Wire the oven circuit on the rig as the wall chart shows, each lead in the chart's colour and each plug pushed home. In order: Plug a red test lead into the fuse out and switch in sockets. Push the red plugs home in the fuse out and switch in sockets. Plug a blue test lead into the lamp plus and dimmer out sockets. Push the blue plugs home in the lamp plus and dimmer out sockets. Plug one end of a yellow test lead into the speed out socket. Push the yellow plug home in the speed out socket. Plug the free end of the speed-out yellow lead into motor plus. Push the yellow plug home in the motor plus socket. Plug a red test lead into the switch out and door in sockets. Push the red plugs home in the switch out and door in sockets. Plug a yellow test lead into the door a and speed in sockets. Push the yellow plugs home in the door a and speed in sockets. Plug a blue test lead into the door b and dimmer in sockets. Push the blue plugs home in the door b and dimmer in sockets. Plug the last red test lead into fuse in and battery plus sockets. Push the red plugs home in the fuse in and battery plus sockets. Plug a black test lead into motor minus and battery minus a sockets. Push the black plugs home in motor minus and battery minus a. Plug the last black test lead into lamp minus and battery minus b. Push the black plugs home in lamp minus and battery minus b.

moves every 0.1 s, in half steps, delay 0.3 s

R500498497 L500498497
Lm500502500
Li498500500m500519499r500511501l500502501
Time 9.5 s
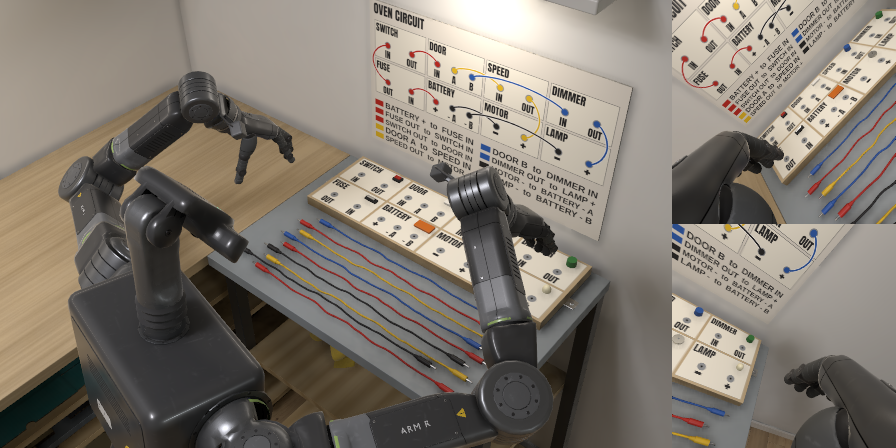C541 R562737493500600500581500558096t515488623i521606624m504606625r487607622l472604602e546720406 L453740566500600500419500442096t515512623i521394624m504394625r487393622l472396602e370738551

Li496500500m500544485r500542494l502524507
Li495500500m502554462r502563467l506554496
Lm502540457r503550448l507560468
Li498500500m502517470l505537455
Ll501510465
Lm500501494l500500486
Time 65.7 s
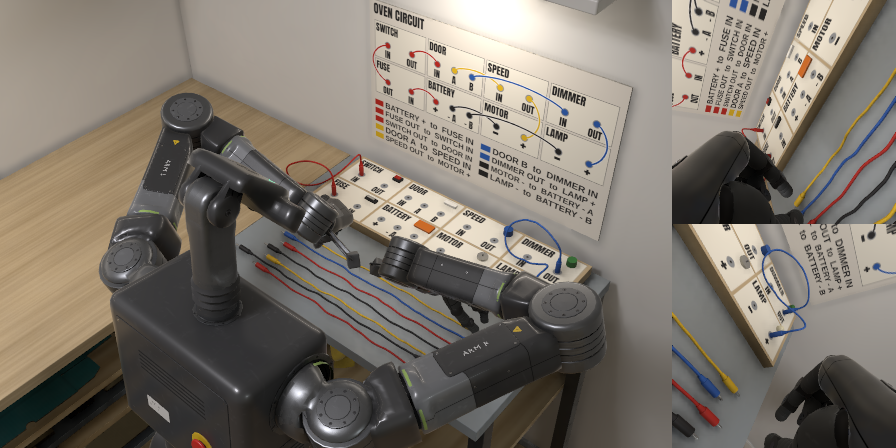C541 R550772488540585467567498574005t516533625i516561626m507543574r490540566l478539560e568711430 L478771546462585536434502425005t515467625i515439626m507457574r490460566l479461559e421708556

R473540484480502478500e448498579 L432542535520500522500
R484550491481502479500e454520571 L453550526519500521500
R492548497483500481500 L472550517519500518500e527542506
R495544497488500487500 L487544509515500514500e527544506
R497530497492500491500 L493530504509500510500
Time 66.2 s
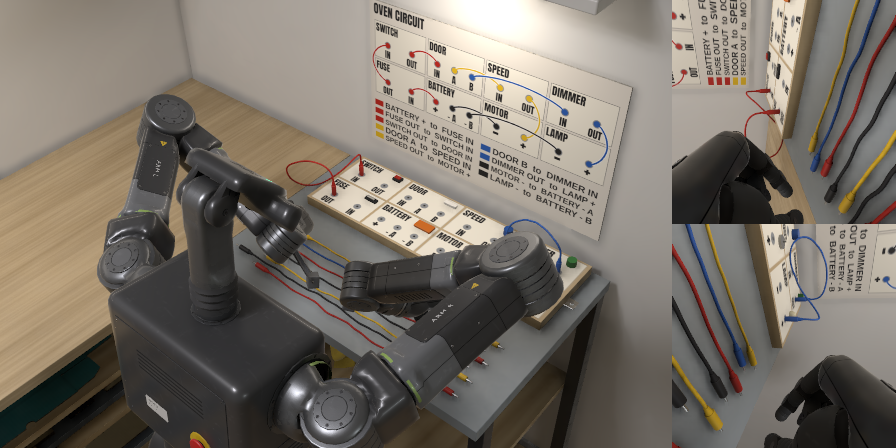C541 R541780482556567452567497574005t516533625i516561626m507543574r490540566l478539560e556705450 L456780558446567550433502426005t515467625i515439626m507457574r490460566l479461559e411709557

R500514497 L496512501
L497504497
R500498497500500500500
L500498497
hold
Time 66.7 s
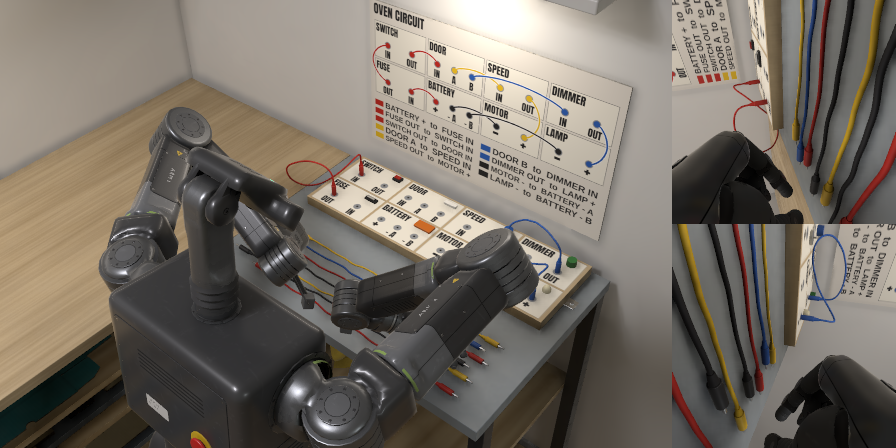C541 R541788482562557447567497575005t516533625i516561626m507543574r490540566l478539560e550712460 L453788561440557556433502426005t515467625i515439626m507457574r490460566l479461559e416717558

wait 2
R503500497 L503498497
hold
R503500497
hold
L500498497
hold
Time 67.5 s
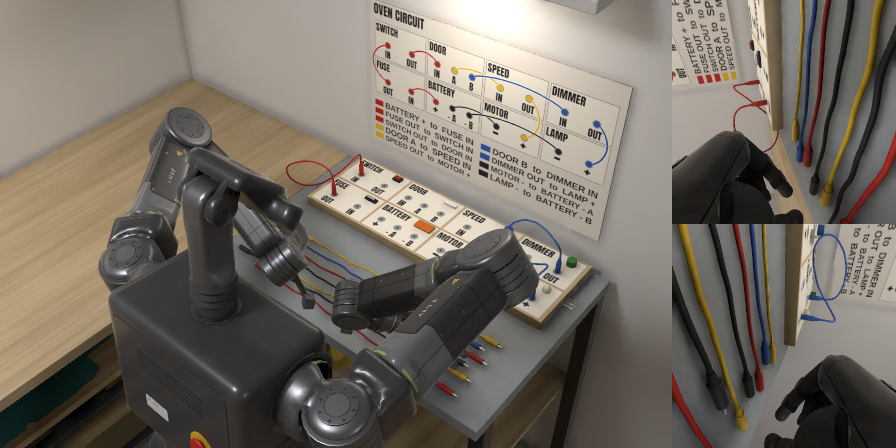C541 R541788482562557446567498575005t516533625i516561626m507543574r490540566l478539560e550712460 L453788561440557556433502426005t515467625i515439626m507457574r490460566l479461559e416717558

R500502497 L500500497
R499508496 L500506497
R499518496 L499516496
R500528497 L499528496
R500534497 L500532497
R499532496 L501530499501500499500
R499526496 L503524500
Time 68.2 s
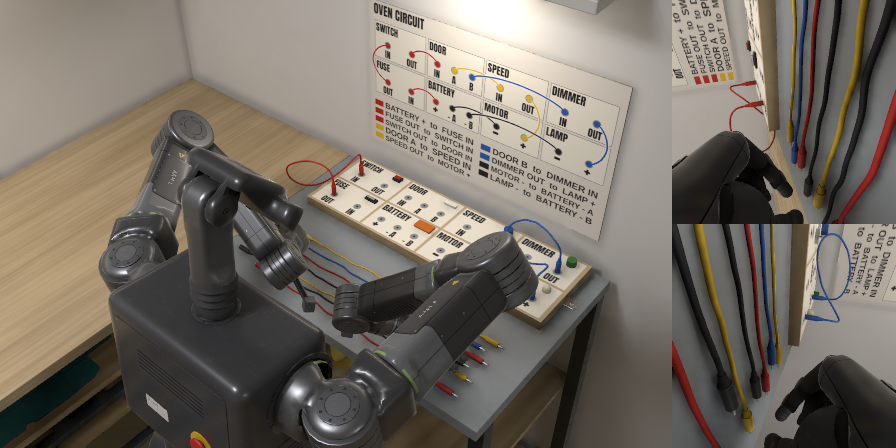C541 R541791482562557446567498575005t516533625i516561626m507543574r490540566l478539560e550714460 L453791561440557556433502426005t515467625i515439626m507457574r490460566l479461559e417718558

R499516496 L504516502
R499508496500502500500 L504508502
R499504496 L501504501
R500504497 L501504501
Lt504498500
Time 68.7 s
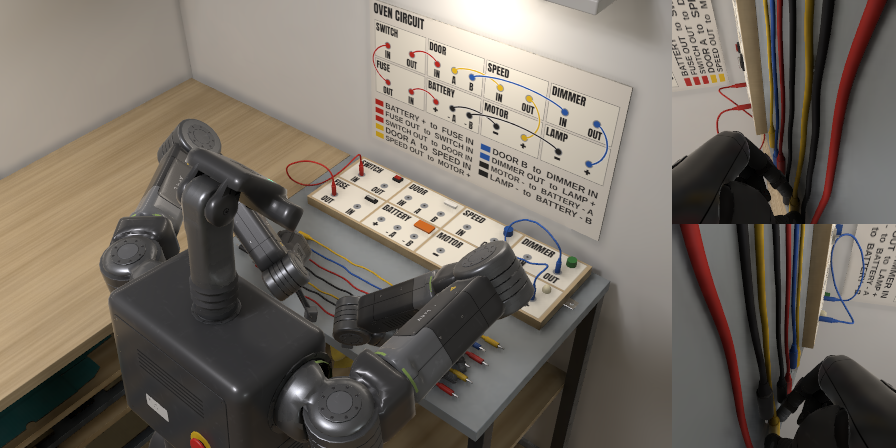C541 R541797481562557446567497574005t516533625i515561625m507543574r490540566l478539560e549720462 L454797561440557556433503426005t513468625i515439626m507457574r490460566l479461559e419723558

hold
Lt506497500
Lt506497499
Rt502501500 Lt506495499i500502500
Rt501505500i500496500 Lt504492500i501506500
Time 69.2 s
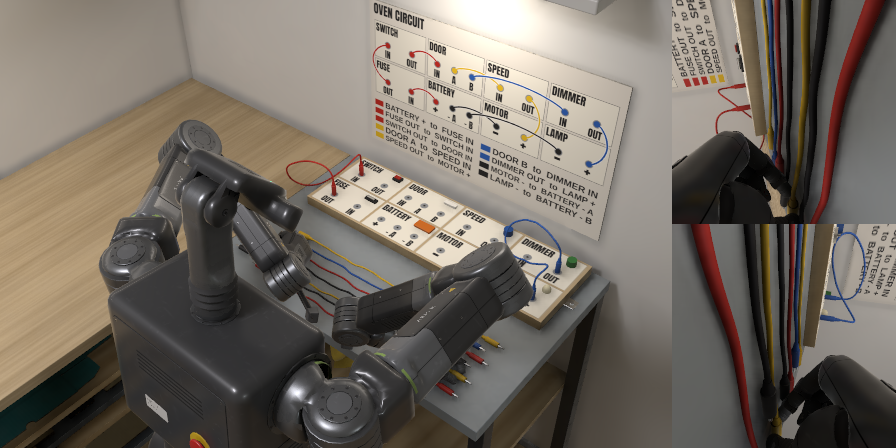C541 R541798481562557446567497574004t514533624i516560625m507543574r490540566l478539560e549720462 L454798561440557556433503426006t512469625i515439626m507457574r490460566l479461559e420724558

Lt504498500
Rt501506500i501495500 L499502501i501507500
Rt501502499i500497499 Lt503500499i501509499
R500502497t501506498i501493498m500500499r500500499l500500499 Li501509498
Rt502509497i502490497m500500497r500500497l501500497 Lt503497499i501506498
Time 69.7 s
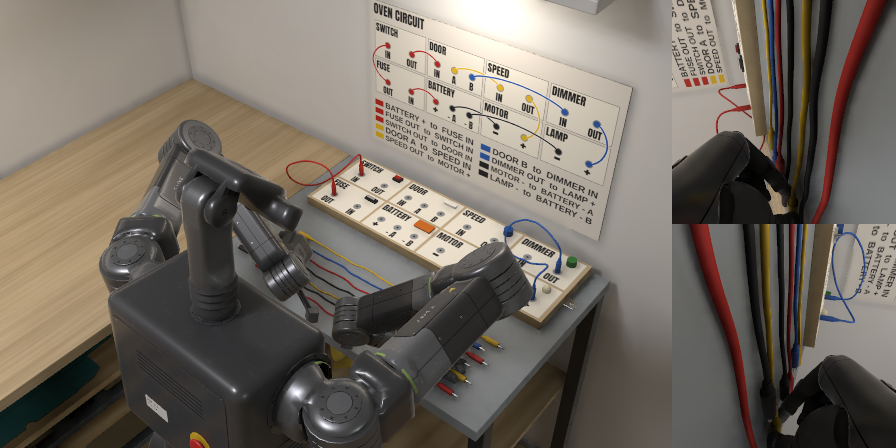C541 R541798481562557446567497574001t514536625i516559626m507543574r490540566l478539560e549720462 L454798561440557556433503426004t512468625i516441627m507457574r490460566l479461559e420724558

Ri502490497 Lt504492499i502509497m500500499r500500499l500500499
Rt502509497m500500497r500500497l501501497 Lt504488498i502513496m500500497r500500497l501500497
Rm500500497r500500497l501501497
Rm500500497 Lm500500497r500500497l501499497
Rt501508498m500500497r500500497l500500498 Lt504490497i502512496m500500497r500500497l501499497
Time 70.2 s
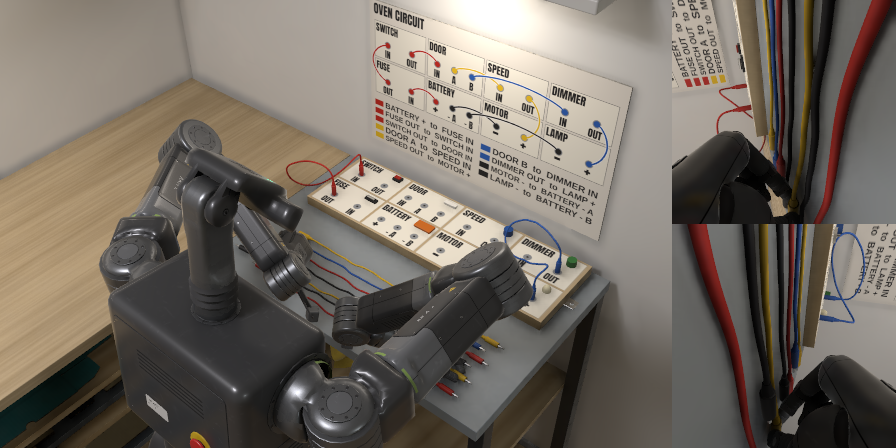C541 R541798481562557446567497574000t514537624i516558626m507544571r490540563l479539557e549720462 L454798561441557557433504426001t512467624i516445626m507457574r490460565l478461559e419724558

R500500497 L497500497m500500497
R499494499501500501500m500500497r500501497l500500498 L497494497m500500497r500500497l500500498e504490499
R497482500503500503500 L500482497497500500500e497482500
R493462501507500507500i501490496m500500497r500501498l500501498 L505462493493500493500m500500497r500499497l500500498e479472500
R490442504512500513500t501506498i501493497m500501498r500501499 L509442489488500487500t503492498i502509497m500500497l500499499e456464502
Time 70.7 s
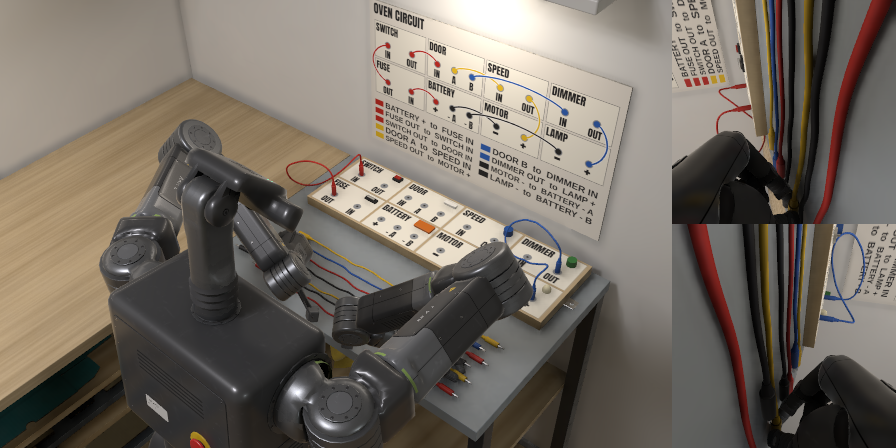C541 R541798481562557446567497574000t514537624i516558626m507544567r490540559l479540554e549720462 L454797561440557556433503426000t512466624i516447626m507456568r490460560l479460554e419724558

R488428508519500521500t501505499i500495499m500501500r500501501l500501501e526438458 L511426485481500479500t502493499i501507498m500499499r500498500e441452500
R489422512524500527500m500500502l500500502e530432446 L518420484477500475500m500499501l500499501e434450495
R495426521525498528500m500499503r500500502e526422442 L532424482475500472500m500500502r500500502l500500502
R504436531524498530500i501494498r500500502l501499502e522434437 L548432481475500472500m500500502
R517448543524500530500e529460436 L569440478473500473500
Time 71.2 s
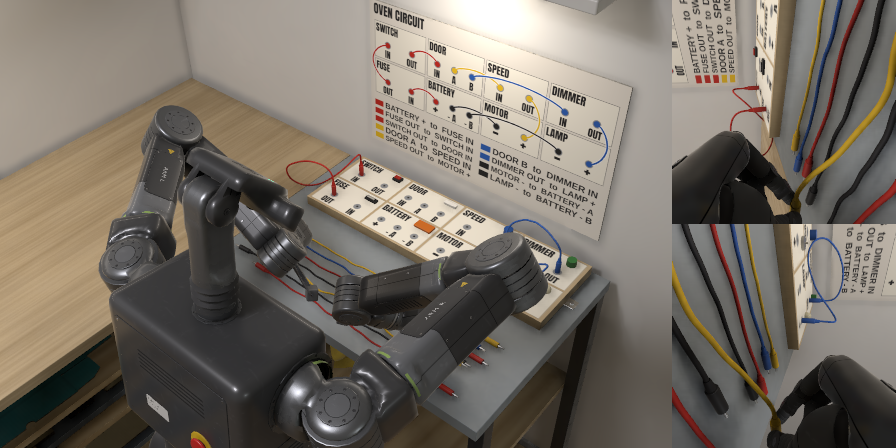C541 R538786483555569453567497574000t514536625i516558626m507545564r490542558l478541552e553712457 L456786559447569550433503426001t513468625i517448626m507456565r490459558l479459552e412716559

R528458555524500530500e532486439 L588448478473500473500
R536464561525500528500e530500446 L599452476476500473500
R538468563525500528500e530516452 L601458474476502473500
R538466563526500525500t501507498i501494498e529520455 L601456474476502473500
R536470561524498527500t501508497i501493497r500500499l500500499e523522463 L599460476476500473500
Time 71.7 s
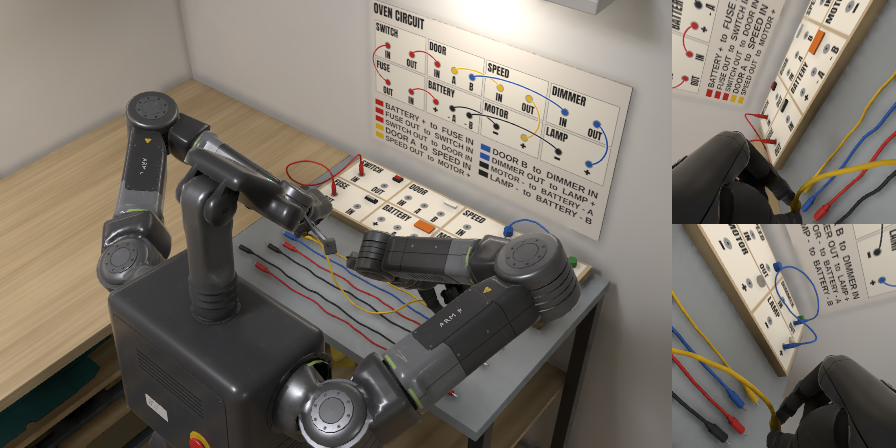C541 R541773495534589470567499574000t514536625i516557626m507544567r490542560l479540555e559699441 L474771554467589531434502425001t513468625i516448626m507456567r490459560l478460554e405707557

R538466563524498527500t501509497i501492497m500501499r500500498l500501498 L600456477477500472500
R538468563524500527500i501491497m500501498 L599460476476500473500
R536472564526500525500t502510497m500500497r499501498l500501498 L598462477475500472500t502491498i501507498
R536476567527500527500m500500497r499501498 L596466481475500472500t502490497i502508497m500500499e540510497
R536484576525500528500 L591478488476500470500t502489497i502509497m500500498r499499499l500500499e537514496
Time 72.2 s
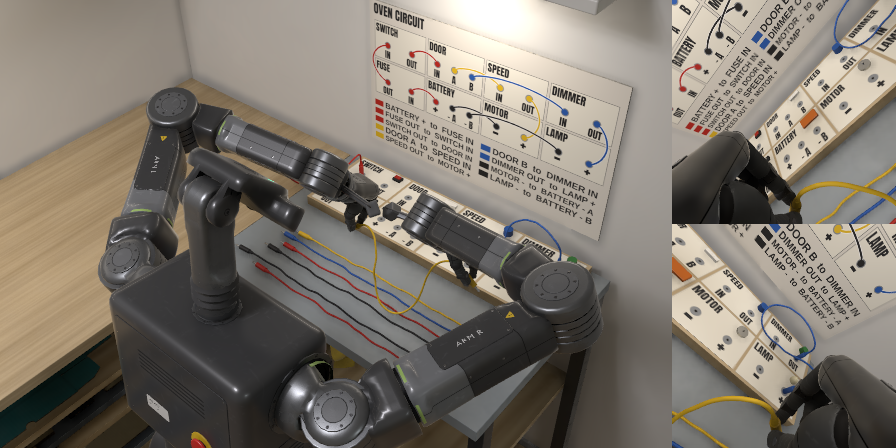C541 R550765513511599490567500574000t514537624i516557625m507544567r490542559l479541553e566703431 L501761547489599511434501425001t513468625i516448626m507456567r490459560l478460554e416705556

R535492584527500530500 L587488495475500469500t502488497i502510497r500499498l500499498e531524499
R536502591527498530500 L582500502473502470500i501511496m500500497e524538503
R536508597530498530500 L580506506472502469500r500499498l500499498e524544503
R536510597530500530500 L577510508473500467500m500499498
R533516591527500527500 L575518508475500469500
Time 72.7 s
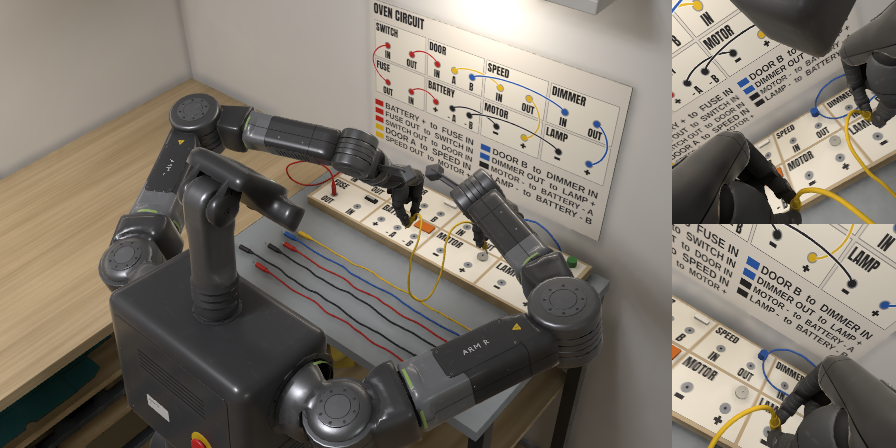C541 R559761533486598512567500574000t514537624i516557625m507545563r490542557l478541552e568710431 L526755543514598488434500425000t513467625i518448626m507456565r490458558l478459553e426708555

R532528581523500525500 L567536512479500473500
R529542568519500521500 L556556517483500481500t503487496i501507498r500500499
R527558551515502514500 L543578524487500485500
R522566537511502509500 L533588524492500488500e517558492
R514566522505500506500 L520586520496498493500e515550492
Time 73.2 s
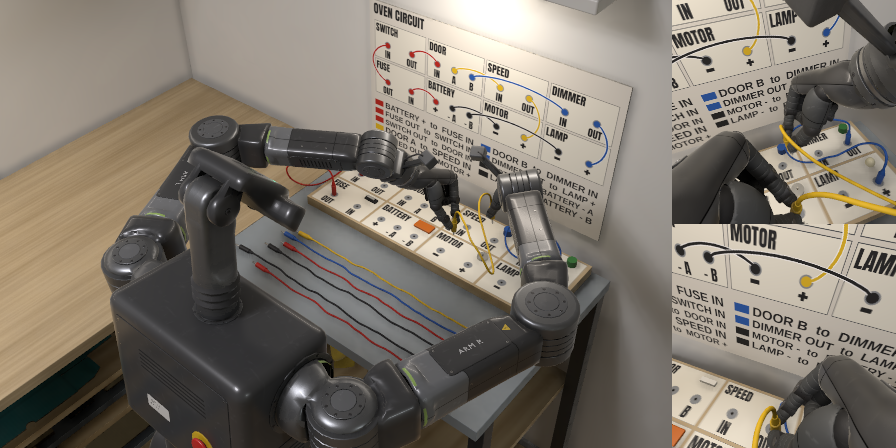C541 R567765557463587532566501575000t514537624i516557625m507545563r490542557l478541552e564723442 L547760545536587467433500426001t513469625i517450625m507455563r490457557l478458551e433720555

R506558513504500504500 L511572512499498496500e512540492
R501540504 L503548503
R499524501t501507498i501493498 L500526500t503490497i501506498l501500500
Rt501505499i501495499m499500502r500500501l500500501 L499512499t503492498i501504499m500501502r500500502l501501501
R497502497m499500503r500499502l501499502 L499504499500500500500m500501503r500501503l501501502
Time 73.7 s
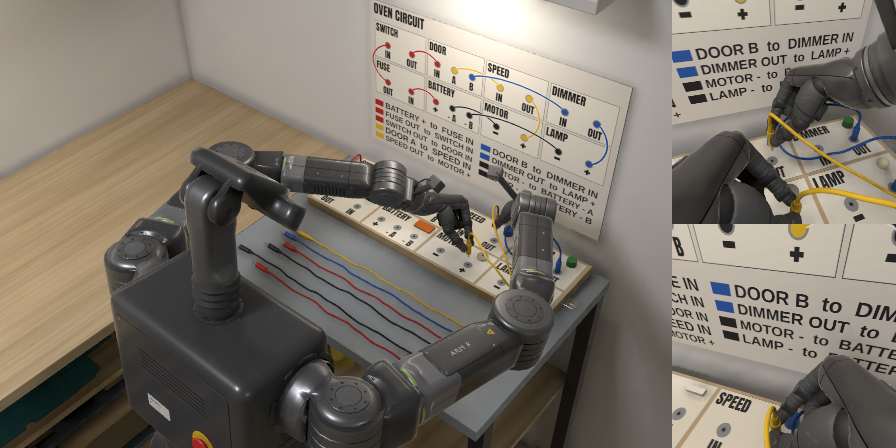C541 R572781565457582538567501575000t514537624i516557625m507545563r490542557l478541552e557736451 L554780549542582462433500425001t513468625i517449625m507455563r490457556l478458551e437733554

Rr500499503 Lt502491498m500501504l501501503
Rt501506498i501494498m500499502l501499502 Lr500501502
R497498497
hold
L496498498
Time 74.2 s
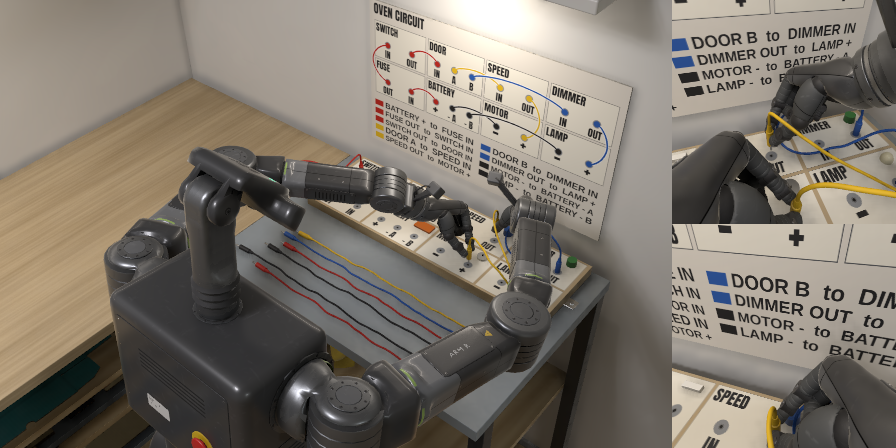C541 R572783565457582538567500574000t514536625i516558626m506544566r490541559l479540554e556738452 L554783549543582462433500425001t514468625i517448626m507456567r490458559l479459554e438736553

R495496497
hold
hold
hold
R499502499 L500502503493500504500
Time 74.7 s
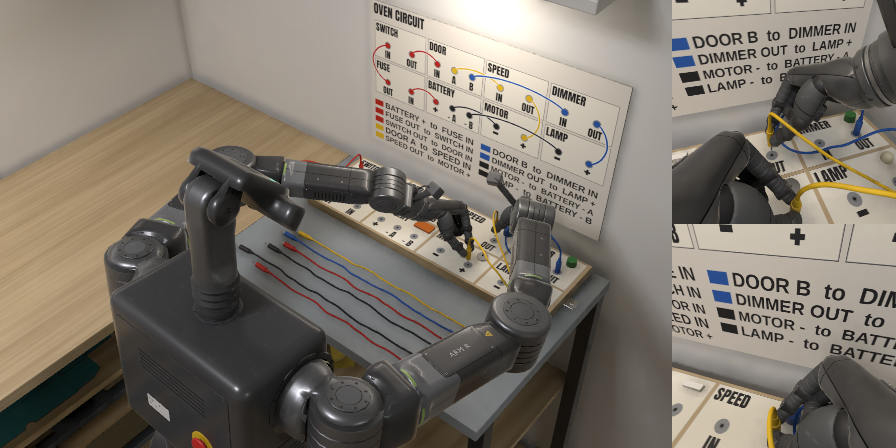C541 R572783565457582538567500574000t514536624i516557626m506544567r490541560l479540555e557738452 L554783549543582462433500425001t514468625i517448626m507456567r490459560l479460554e437736553

R499506499 L501504504487500506500
R499510499499500499500 L501506504485500508500
R497508497 L501506504490500507500
R497506497 L501504501
R497504497 L499504499499500501500
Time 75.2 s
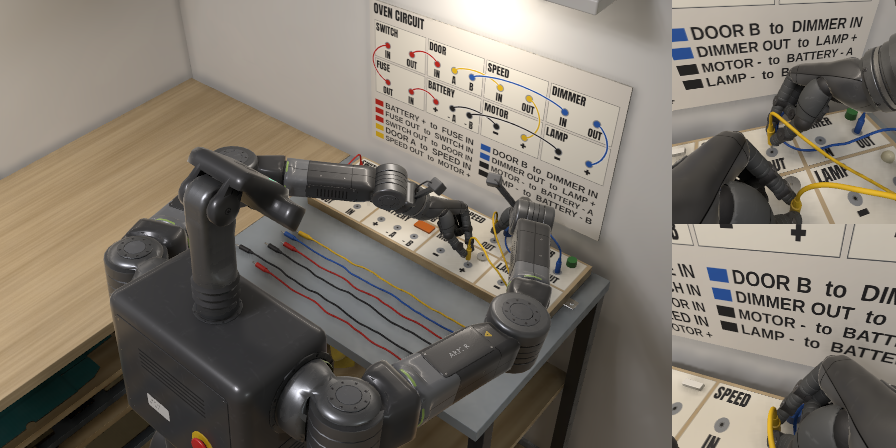C541 R572784565457582538567500574000t514536624i516557626m506544567r490541560l479540555e556739452 L554784550540581457434493426001t514468625i517448626m507456567r490459560l479460554e438736553

R499502499 L497504497
R497502497 L499502499
hold
hold
hold
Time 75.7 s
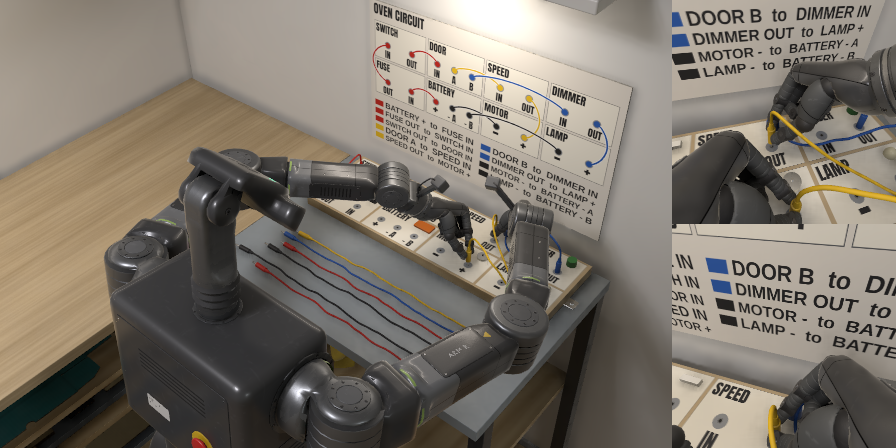C541 R572786565458582538567500574000t514536624i516557626m506544567r490541560l479540555e556740452 L554785550538580454434489426001t513468625i517448626m507456567r490459560l479460554e440737552

hold
R499498499
Rt501507498i501493498m500500501 Lt502491498i501507498
R499500499t501508498i501492498m500501500 L499502499t502490498
R497504497r500500499l500500499 L499504499m500500499r500499499l500500499
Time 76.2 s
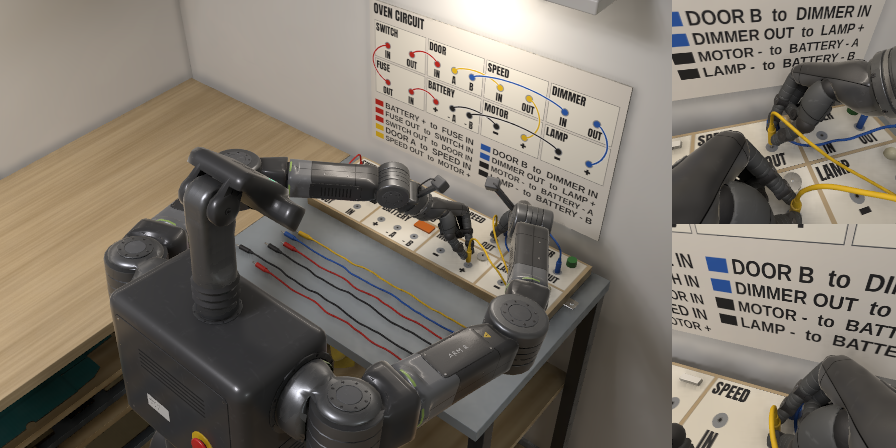C541 R572786565458582538567500574000t514536624i516557626m506544567r490541560l479540555e556740452 L554786551538580454434489426001t514468625i517448626m507456567r490459560l479460554e440737552

R497504497m500500499 L497504497t502490497i501508497
R499504499t501509498i501491497m500500499r500501498l500501499 L497504497t502488497i501510497m500500498r500499498
Rt501511497i501490496m500500498l500501498 L499504499t502487496i501512496m500499498r499499498l500499498
R497504497t502512496i502488496m500500497r500501498 Lt502486496i502513495m500499498r499499498
R497504497t501514495i502487495m500500497r500501498 L499504499t502485495i502515494m500499498
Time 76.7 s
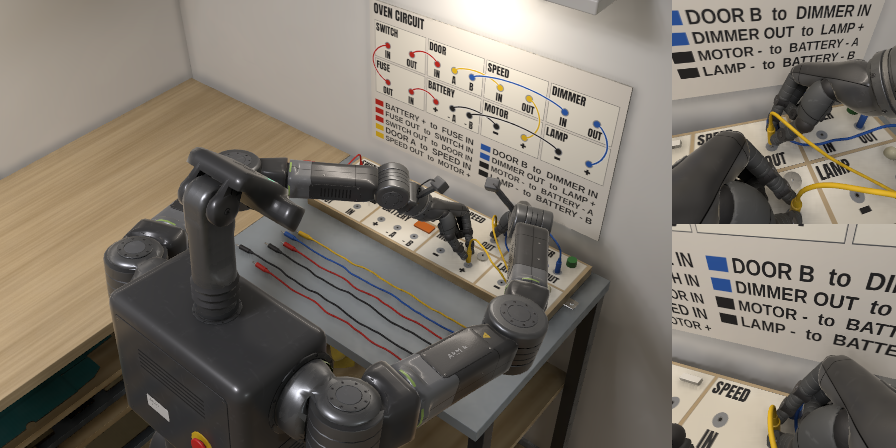C541 R572786565458582538567500574000t515537625i516557626m506544567r490541559l478540554e556740452 L554786550538580454434489426000t514467625i517448626m507456567r490458559l479460554e440737552

R497506497t501515495i502486495m500501498l500501499 L499506499t502483495m500500498r500500499
R499508499t501515495i502485494 L499508499t503480494i502511496r500500499l500500499
R497508497 L499502499i502508496
R497508497r500500499 Lt503486496i502510496
L499500499
